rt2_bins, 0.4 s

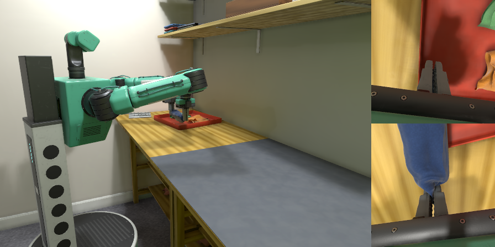R 621 -143 87, 0 -1 -100, 98 -18 0, 4. L 663 47 89, 0 -1 -100, 98 -20 0, 4. Base. Camera -382 -1289 443, 64 73 -25, 75 -66 0

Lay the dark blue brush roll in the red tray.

0 165 195 128 127 129 142 255 154 198 128 129 128 142 251 128 128 128
